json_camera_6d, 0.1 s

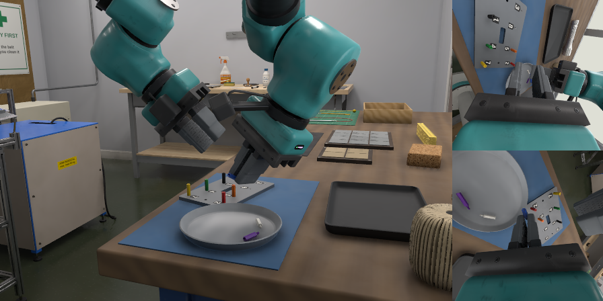R 28 32 574, -47 77 43, -56 -63 54, 5. L -28 -22 628, 70 71 8, 65 -57 -50, 22. Camera 224, -2 -98 -22
{"right": {"position": [0.028, 0.032, 0.574], "rotation": [-0.686, -0.011, -0.728, -0.558, -0.634, 0.536], "gripper": 0.005}, "left": {"position": [-0.028, -0.022, 0.628], "rotation": [0.315, -0.403, 0.859, 0.646, -0.573, -0.505], "gripper": 0.022}}

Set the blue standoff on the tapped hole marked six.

{"right": {"position": [0.032, 0.031, 0.577], "rotation": [-0.830, -0.279, -0.482, -0.237, -0.607, 0.759], "gripper": 0.000}, "left": {"position": [-0.028, -0.022, 0.628], "rotation": [0.315, -0.403, 0.859, 0.646, -0.573, -0.505], "gripper": 0.022}}
